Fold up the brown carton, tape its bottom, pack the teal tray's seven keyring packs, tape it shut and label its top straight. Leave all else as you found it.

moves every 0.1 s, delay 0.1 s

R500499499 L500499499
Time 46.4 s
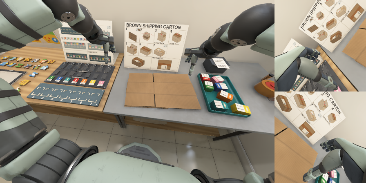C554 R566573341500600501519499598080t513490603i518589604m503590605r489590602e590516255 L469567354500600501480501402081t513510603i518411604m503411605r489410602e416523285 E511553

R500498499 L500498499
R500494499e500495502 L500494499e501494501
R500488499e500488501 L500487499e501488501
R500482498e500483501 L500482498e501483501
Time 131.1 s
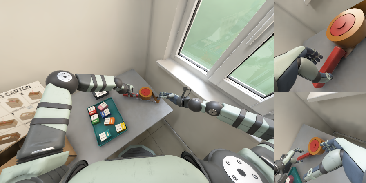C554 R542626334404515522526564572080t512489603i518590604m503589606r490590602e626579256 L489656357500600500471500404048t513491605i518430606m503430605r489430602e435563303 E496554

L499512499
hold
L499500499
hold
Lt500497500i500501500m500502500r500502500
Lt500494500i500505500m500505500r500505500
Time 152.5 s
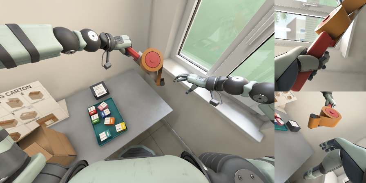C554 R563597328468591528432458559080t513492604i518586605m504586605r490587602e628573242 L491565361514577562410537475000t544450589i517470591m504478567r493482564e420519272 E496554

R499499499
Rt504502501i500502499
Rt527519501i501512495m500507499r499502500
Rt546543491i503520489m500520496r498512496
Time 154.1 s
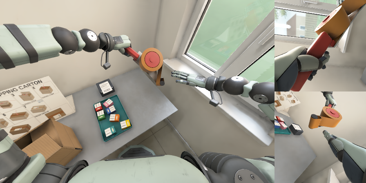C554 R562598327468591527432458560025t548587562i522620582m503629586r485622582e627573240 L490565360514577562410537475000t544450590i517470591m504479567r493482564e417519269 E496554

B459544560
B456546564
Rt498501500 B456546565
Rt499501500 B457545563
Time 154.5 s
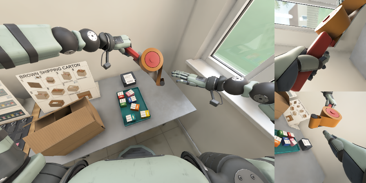C554 R563597328468591527431458559025t547587562i522620582m503629586r485622582e629573241 L491565361515577562411537475000t544450590i517470591m504479567r493482564e420519270 E496554

Rt501500500 B460542559
B464538552
B471532544
B478524533
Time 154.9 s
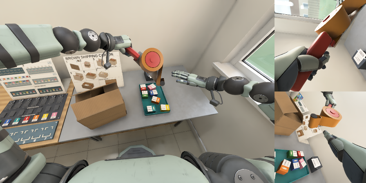C554 R564597328468591527431458559024t547587562i522620582m503629586r485622582e630573242 L492565361515577562411538475000t544450590i517470591m504479567r493482564e421519272 E496554

Rt499500500 B486515522
B494507510
hold
hold
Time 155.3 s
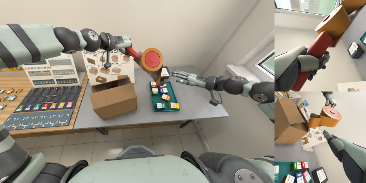C554 R564597329468591527431458560024t547587562i522620582m503629586r485622582e630573243 L492565362515577562411538475000t544451590i517470591m504479567r493482564e421519273 E496554

hold
hold
hold
hold
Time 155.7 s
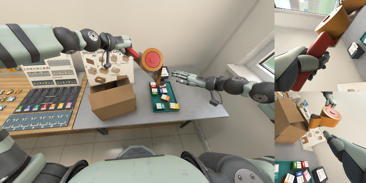C554 R563597328468591527432458560024t546587562i522620582m503629586r485622582e628573241 L491565361515577562411537475000t544450590i517470591m504479567r493482564e419519271 E496554

hold
hold
hold
hold
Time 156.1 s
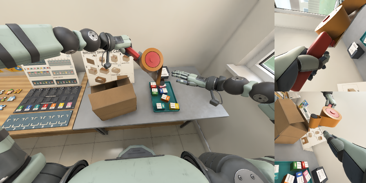C554 R563597328468591527432458560024t546587562i522620582m503629586r485622582e628573241 L491565361515577562411537475000t544450590i517470591m504479567r493482564e420519271 E496554

R498502498e500503501 L498501497e500504501
R499509498e500510502 L498508498e500511501
R499516499e500517502 L499516498e500518502
R500522499e500520501 L500521499e499522503
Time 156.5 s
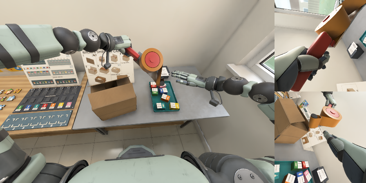C554 R563597328468591527431458559024t546587562i522620582m503629586r485622582e629574242 L491565361515577562411537475000t544450590i517470591m504479567r493482564e420520272 E496554

R499524499e500520500 L499523499e499523503
R499522499e500520501 L499521498e499523502
R499519498e500521502 L499519497e499522501
R499519498e500521501 L499518498e499522501
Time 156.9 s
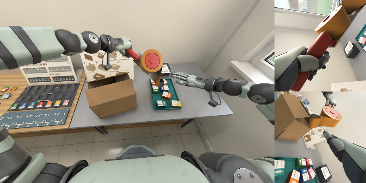C554 R563599328468591527431458560024t546587562i522620582m503629586r485622582e628574241 L491566361515577562411537475000t544450590i517470591m504479567r493482564e420520272 E496554

R499520498e500521501 L498519498e499522502
R499519499e500520502 L499518498e499521501
R499517499e500519502 L499517498e499521501
R499518499e500519502 L499517498e499521501
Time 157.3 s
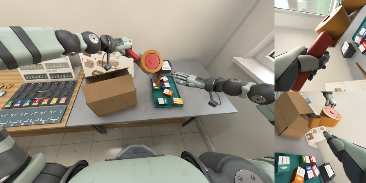C554 R563599328468591527432458559024t546587562i522620582m503629586r485622582e628573241 L491567361515577562411537475000t544450590i517470591m504479567r493482564e420519272 E496554

R499516498e500519502 L499514498e499521500
R499509499e500516503 L499508499e500517499
Le500508501
hold
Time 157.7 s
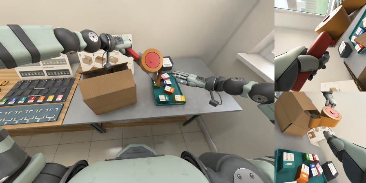C554 R563597328468591527431458560024t546587562i522620582m503629586r485622582e628573241 L491565361515577562411537475000t544450590i517470591m504479567r493482564e420519271 E496554

R499499498 L499498497
hold
hold
E507493
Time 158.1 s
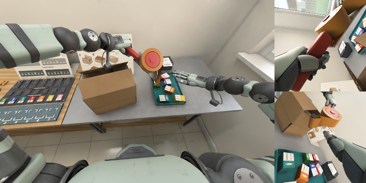C554 R563597328468591527431458559024t546587562i522620582m503629586r485622582e628573241 L491565361515577562411537475000t544450590i517470591m504479567r493482564e420519271 E496554

E528471
E556443
E576423
E575424
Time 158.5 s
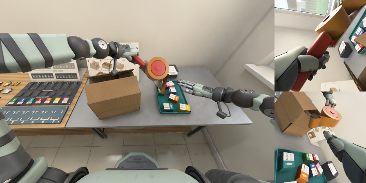C548 R573599321471591530438458566024t546587562i522620582m503629586r485622582e629575228 L504567360521577560409537484000t544450590i517470591m504479567r493482564e424521278 E502548

E553447
hold
hold
hold
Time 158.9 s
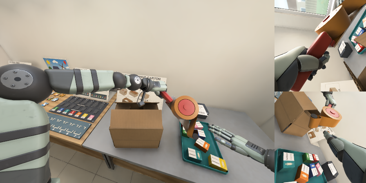C533 R594605297480591537457458580024t546587562i522620582m503629586r485622582e624581193 L538573353536577553408537508000t544450590i517470591m504479567r493482564e440526294 E517533

hold
hold
hold
L488475498506501498500
L479451498513503496500
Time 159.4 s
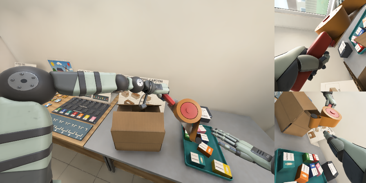C533 R595605296480591537458458580024t546587562i522620582m503629586r485622582e624581191 L539572352536577553408537510000t544450590i517470591m504479567r493482564e440527295 E517532

L474441497516504495500
L474443497516503496500e476496482
L476444498516503497500e480497484
L478447499516503498500e484497485
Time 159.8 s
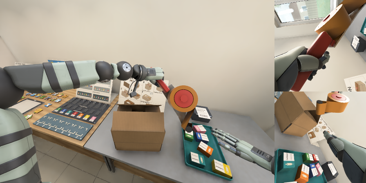C533 R595605296480591537458458580024t546587562i522620582m503629586r485622582e624581191 L529547352543559569410537524000t544451589i517470591m504479567r493482564e431523286 E517532

L481451499517502501500e490495485
L484456498518500504500e494495487
L488462497519499508500e498496489
L491467496519497511500e502495491
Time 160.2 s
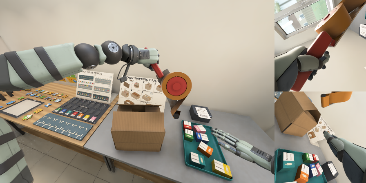C533 R595605296480591537458458580024t546587562i522620582m503629586r485622582e624581191 L522524352541537583409520536000t544450589i517470591m504478568r493482565e425520278 E517532

L495472496520496514500e505494492
L497477496520496515500e507494494
L498486497512497509500e506496497
Le503499499
